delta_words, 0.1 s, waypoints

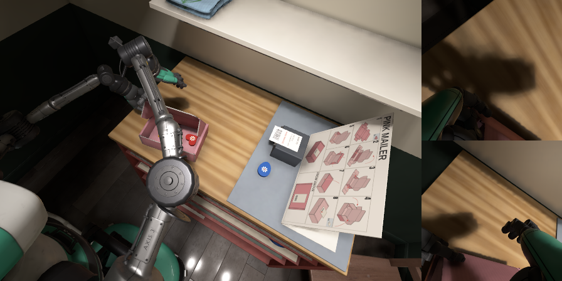R -144 566 497, -16 97 -19, 59 25 77, 96, tips 16 -36 107, 21 130 107, 4 130 108, -12 130 104, -31 124 84. L -169 696 557, 88 35 -32, 18 -87 -46, 49, tips 15 -3 124, 15 -91 126, 7 -43 74, -10 -40 66, -21 -39 59. Base. Camera 1640, 5 87 50, 100 -6 0

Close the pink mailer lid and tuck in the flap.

R right 1 down 9 away 3 tipaway 0t500500500i500500500m499500500r500500500l500500500 L left 1 up 1 away 1 tipaway 0t500499500i500499500m500500499r500500500l500500500 B500501500
